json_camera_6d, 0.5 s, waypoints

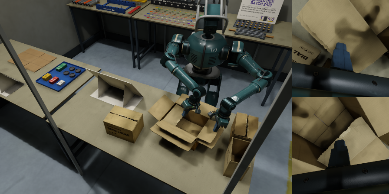R 248 115 1318, -30 68 67, -87 8 -48, 0. L 429 202 1247, -14 78 61, 4 -61 79, 0. Base. Camera 1170, -4 -72 -69
{"right": {"position": [0.248, 0.115, 1.318], "rotation": [0.377, 0.730, -0.570, -0.875, 0.078, -0.478], "gripper": 0.000}, "left": {"position": [0.429, 0.202, 1.247], "rotation": [-0.989, -0.140, -0.054, 0.044, -0.613, 0.789], "gripper": 0.000}, "base": [0.000, 0.000, 0.000]}

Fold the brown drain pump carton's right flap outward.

{"right": {"position": [0.257, 0.168, 1.363], "rotation": [0.364, 0.800, -0.477, -0.839, 0.059, -0.541], "gripper": 0.000}, "left": {"position": [0.436, 0.189, 1.223], "rotation": [-0.967, -0.164, -0.192, -0.037, -0.662, 0.749], "gripper": 0.000}, "base": [0.000, 0.000, 0.000]}
